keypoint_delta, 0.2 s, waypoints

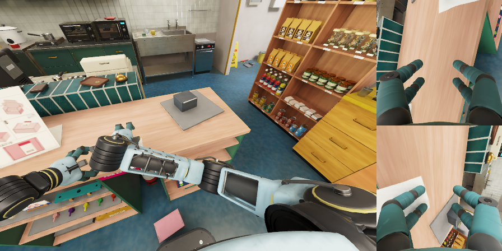R -239 397 331, -23 62 75, -19 -78 59, 47, tips 19 -31 131, 19 31 131, -19 31 131, -19 -31 131. L -371 442 251, 8 64 77, 42 68 -60, 51, tips 19 31 131, 19 -36 132, -19 -36 132, -19 34 132. Base. Head -20 45. Camera 1386, 0 71 71, 100 0 0

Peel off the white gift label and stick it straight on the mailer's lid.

R490493531500503497499496502t500500500i500500500m500501500r500499501 L542521482462462542480472504t500494499i500512499m500512499r500488499 B500500500
